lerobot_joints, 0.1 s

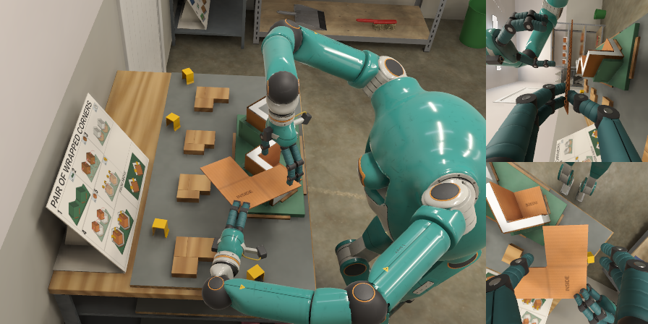R joints 134 40 -72 89 -63 99 147, 427 29 280, -5 2 -100, -43 90 4, 102, tips 0 -61 146, 12 59 147, -12 59 147. L joints 92 62 -73 67 1 86 79, 532 116 224, -35 -94 0, 0 0 -100, 0, tips 0 6 145, 12 -7 146, -12 -7 146. Torso joints 407. Base. Camera 687 930 1228, -13 -69 -71, -99 15 4
{"right_j1.pos": 133.9, "right_j2.pos": 39.7, "right_j3.pos": -72.1, "right_j4.pos": 89.1, "right_j5.pos": -63.2, "right_j6.pos": 98.6, "right_j7.pos": 147.1, "right_grip.pos": 81, "right_thumb_x.pos": 0.0, "right_thumb_y.pos": -60.6, "right_thumb_z.pos": 145.8, "right_index_x.pos": 11.5, "right_index_y.pos": 59.0, "right_index_z.pos": 147.3, "right_middle_x.pos": -11.5, "right_middle_y.pos": 58.9, "right_middle_z.pos": 147.0, "left_j1.pos": 91.9, "left_j2.pos": 62.5, "left_j3.pos": -72.9, "left_j4.pos": 66.8, "left_j5.pos": 1.1, "left_j6.pos": 85.6, "left_j7.pos": 79.3, "left_grip.pos": 0, "left_thumb_x.pos": 0.0, "left_thumb_y.pos": 6.4, "left_thumb_z.pos": 144.5, "left_index_x.pos": 11.5, "left_index_y.pos": -7.1, "left_index_z.pos": 146.2, "left_middle_x.pos": -11.5, "left_middle_y.pos": -6.8, "left_middle_z.pos": 145.9, "t1.pos": 407.5, "forward.pos": 0.0, "left.pos": 0.0, "turn_left.pos": 0.0}

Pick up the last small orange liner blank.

{"right_j1.pos": 134.1, "right_j2.pos": 39.6, "right_j3.pos": -72.2, "right_j4.pos": 89.5, "right_j5.pos": -63.7, "right_j6.pos": 98.8, "right_j7.pos": 146.2, "right_grip.pos": 81, "right_thumb_x.pos": 0.0, "right_thumb_y.pos": -58.2, "right_thumb_z.pos": 145.8, "right_index_x.pos": 11.5, "right_index_y.pos": 58.2, "right_index_z.pos": 147.3, "right_middle_x.pos": -11.5, "right_middle_y.pos": 57.6, "right_middle_z.pos": 147.0, "left_j1.pos": 91.9, "left_j2.pos": 62.5, "left_j3.pos": -72.9, "left_j4.pos": 66.8, "left_j5.pos": 1.1, "left_j6.pos": 85.6, "left_j7.pos": 79.3, "left_grip.pos": 0, "left_thumb_x.pos": 0.0, "left_thumb_y.pos": -24.0, "left_thumb_z.pos": 123.7, "left_index_x.pos": 11.5, "left_index_y.pos": 17.3, "left_index_z.pos": 132.0, "left_middle_x.pos": -11.5, "left_middle_y.pos": 16.9, "left_middle_z.pos": 132.6, "t1.pos": 407.5, "forward.pos": 0.2, "left.pos": 0.0, "turn_left.pos": 0.0}
